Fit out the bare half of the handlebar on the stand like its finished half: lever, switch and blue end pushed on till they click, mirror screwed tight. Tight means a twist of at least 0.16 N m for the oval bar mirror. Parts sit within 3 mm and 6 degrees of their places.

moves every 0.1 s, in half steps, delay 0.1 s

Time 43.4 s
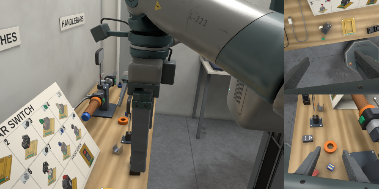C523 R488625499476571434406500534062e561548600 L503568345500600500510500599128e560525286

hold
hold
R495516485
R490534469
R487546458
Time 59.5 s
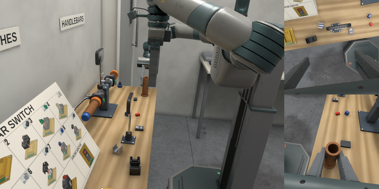C523 R510623572493570429400500509033e558558691 L513568443500600500510500599128e569525384

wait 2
R503468501e498478501
R501438502501506496500
R499414504498526480500
R497410509494550462500
R495416512489570445500
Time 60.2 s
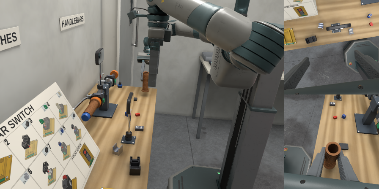C523 R510614573492571430402506517033e558553692 L512568443500600500510500599128e569525384

R492424515486582435500
R486434523483588432500e528456516
R480442536480590431500e535460518
R464458558476590430500e545470522
R448474581474588431500e552486526
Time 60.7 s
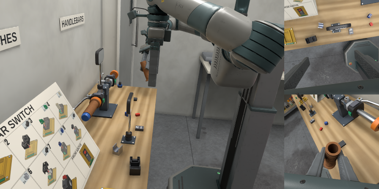C523 R507599577482569430440549563033e564544695 L512568443500600500510500599128e569525384

R433492601471588429500e552504526
R428504611470586432500e546510521
R427518615470586430500
R427528615468586431500
R424534604464586432500
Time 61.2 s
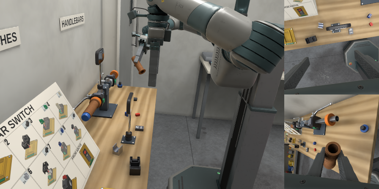C523 R493599598472566430517575564033e575543701 L513568443500600500510500599128e569525384

R418540587462586432500
R407548552461582435500
R400556523461578437500
R405552498464566446500
R421544489472554457500
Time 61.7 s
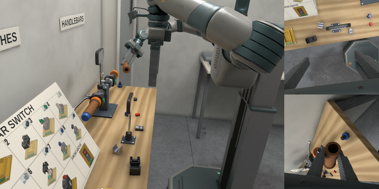C523 R474609612462562431577563514033e573546700 L513568443500600500510500599128e569525384

R450526488481534474500
hold
hold
hold
hold
